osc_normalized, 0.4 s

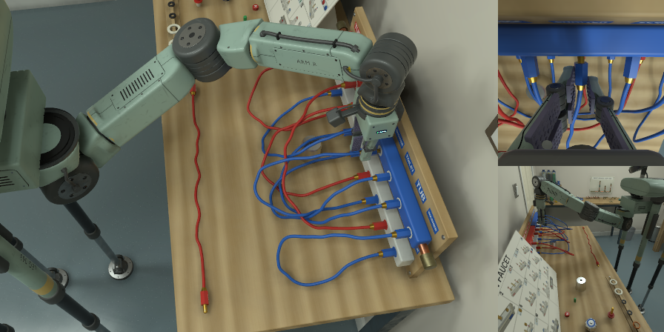R 823 -60 166, 7 0 -100, 0 -100 0, 14. Base. Camera 516 -519 935, 8 51 -86, 99 -16 0

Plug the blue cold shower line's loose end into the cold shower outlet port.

[0.038, -0.003, -0.006, -0.003, -0.020, -0.003, 1.00, 0.000, 0.000, 0.000]
